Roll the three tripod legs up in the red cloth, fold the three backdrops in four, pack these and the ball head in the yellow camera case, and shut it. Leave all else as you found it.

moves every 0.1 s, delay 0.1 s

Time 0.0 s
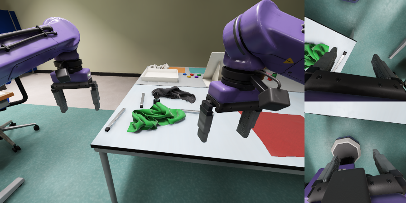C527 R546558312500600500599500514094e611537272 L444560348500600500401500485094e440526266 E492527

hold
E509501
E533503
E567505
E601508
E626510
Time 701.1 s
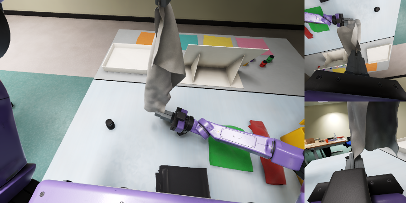C554 R508631328406489533533497594006e622603264 L510529335502598517413493549003e446517288 E506554

R526489509503500492500 L480506513500518503500e483503504
R526489510503500491500 L480506513501518503500
R526488510503500491500 L480507513501518503500
R526488511503500491500 L481507514501517503500
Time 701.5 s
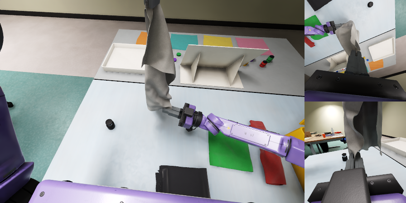C554 R517628331406497534534491594006e627595262 L503531339502599517426490567003e441519290 E506554

R526487512503499490500 L481508515501515502500e484507506
R525486513503498490500 L481510515501513502500e483508505
R525485513503497489500 L481511515502512501500
R525484514503497489500 L481512515502512500500
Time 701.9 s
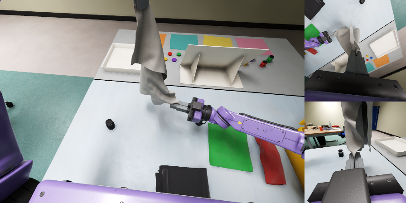C554 R526624335406506534533484593006e630587260 L497534344502598518440487579003e435521292 E506554

R525483514502498489500 L482514516502512500500
R525482515502498489500 L482515516502511500500
R524481516503498489500 L482516517502511501500
R524480516503498489500 L483516517502511500500
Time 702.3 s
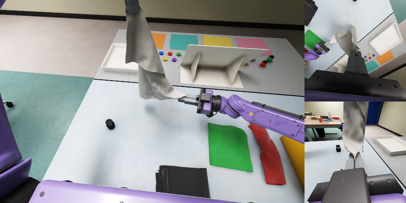C554 R534618339407517532528478593006e632578260 L491539349505598520451485586003e429526295 E506554

R524480517503498489500 L483517517501511500500
R523479516502498489500 L483518517502512500500
R523479516502497489500 L483518517502511500500e486523511
R522479517502497489500 L485518517502512500500
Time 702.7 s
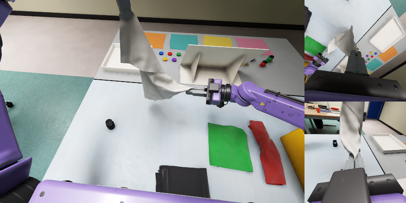C554 R542612345409527530523472593006e632571259 L485544354507598521462484591003e423532298 E506554

R521480517502498489500 L486518517502511500500
R521479517502498489500 L487518517502511500500
R520478517503498489500 L487518517502510500500
R520478516503497490500 L487518517503509500500
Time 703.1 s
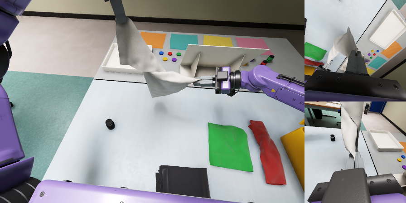C554 R549605350412537529516467593006e631565260 L481550360510597522474481595003e419539301 E506554

R519477516503497490500 L488518517504508499500
R518477516502496490500 L489518517504508499500
R518477516502496490500 L490518517504507499500
R517476518502497490500 L490518517504508499500
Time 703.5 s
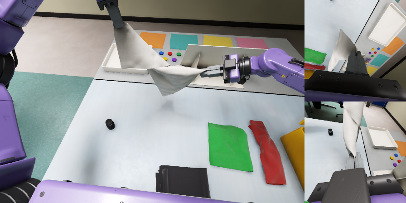C554 R554598355415545528510463592006e629560262 L477555365512596524482479596003e416545303 E506554

R517477517502497490500 L490519518504507499500e493522506
R517476517502497490500 L490518518504508499500
R517475516502496490500 L491519517504507499500
R516475517502496490500 L492519517504507499500
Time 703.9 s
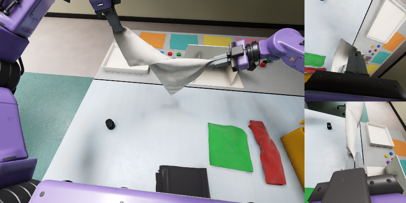C554 R561590361420555525502460592006e626555266 L473562371516595527491474596003e414552305 E506554

R515476516502497491500 L493519516504507499500
R513477516503497492500 L494517515503507499500
R511480513502498493500 L494515513503506499500
R509483511502498494500 L496512511502504499500
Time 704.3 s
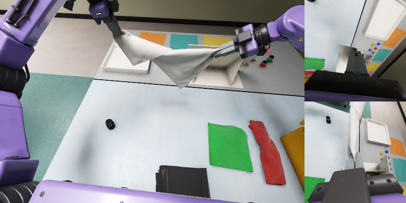C554 R566582366425562524494458591006e621550271 L471568377519594529499470596003e412558306 E506554

R506488507501499495500 L497508508502503499500
R504492505501499497500 L498505505
R503496502 L499502502501501500500
hold
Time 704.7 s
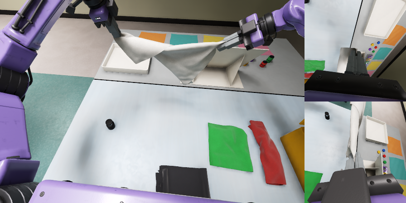C554 R568577369429566523490457590006e618548273 L470571380522593530503469595003e411561306 E506554

hold
hold
hold
hold
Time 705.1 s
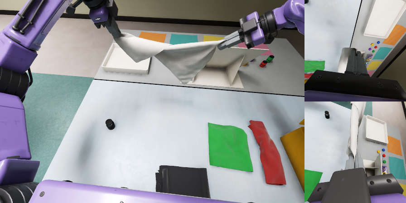C554 R568577370429566524489457589006e617547274 L470572380522593530503468595003e411561306 E506554

L500500500
hold
hold
hold
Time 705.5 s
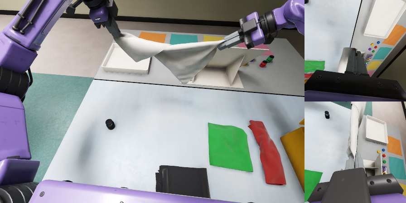C554 R568577370429567523489457590006e617547274 L470572380522593530503468595003e411561306 E506554

hold
hold
hold
hold
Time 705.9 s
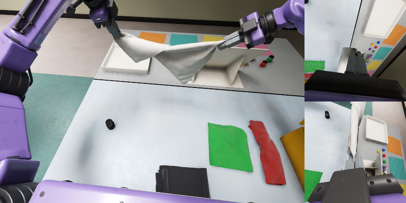C554 R568577370429567523489457590006e617547274 L470572380522593530503468595003e411561306 E506554

hold
hold
hold
hold
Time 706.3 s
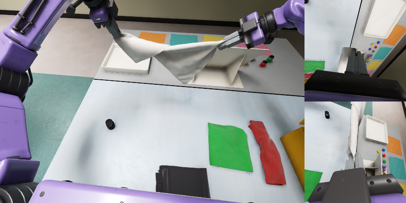C554 R569577370429567523489457590006e617547274 L470572380522593530503468595003e411561306 E506554

hold
hold
hold
hold
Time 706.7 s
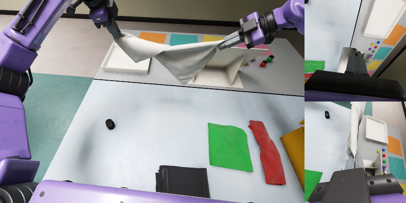C554 R569577370429567523489457590006e617547274 L470572380522593530503468595003e411561306 E506554

hold
hold
hold
hold
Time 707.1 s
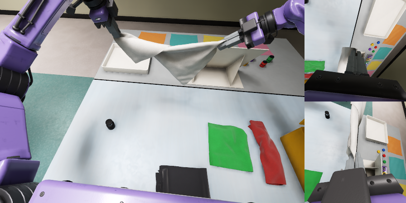C554 R569577370429567523489457590006e617547274 L470572380522593530503468595003e411561306 E506554

hold
hold
hold
hold
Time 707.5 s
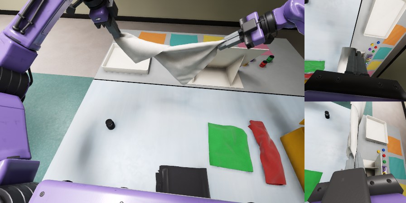C554 R569577370429567523489457590006e617547274 L470572380522593530503468595003e411561306 E506554

hold
hold
hold
hold
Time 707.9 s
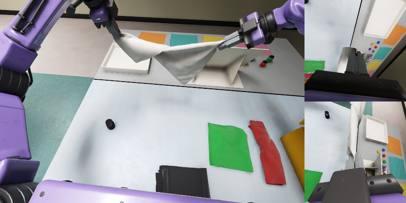C554 R569577370429567523489457590006e617547274 L470572380522593530503468595003e411561306 E506554

hold
hold
hold
hold
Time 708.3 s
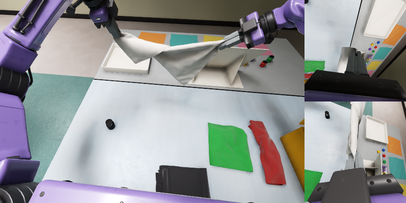C554 R568577370429567523489457590006e617547274 L470572380522593530503468595003e411561306 E506554

hold
hold
hold
hold
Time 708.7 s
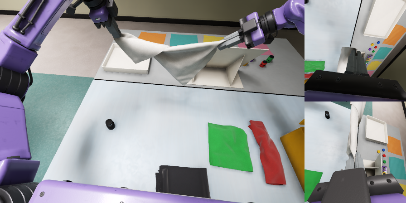C554 R568577370429567523489457590006e617547274 L470572380522593530503468595003e411561306 E506554

hold
hold
hold
hold
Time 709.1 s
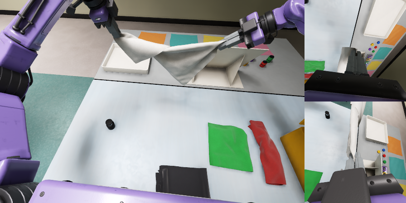C554 R569577370429567523489457590006e617547274 L470572380522593530503468595003e411561306 E506554

hold
hold
hold
hold
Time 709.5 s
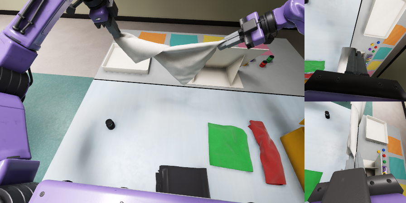C554 R569577370429567523489457590006e617547274 L470572380522593530503468595003e411561306 E506554

hold
hold
hold
hold
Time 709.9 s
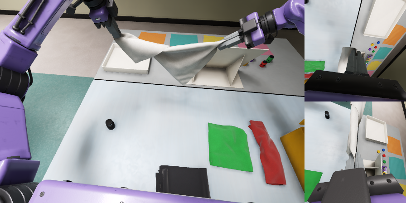C554 R569577370429567523489457590006e617547274 L470572380522593530503468595003e411561306 E506554

hold
hold
hold
hold
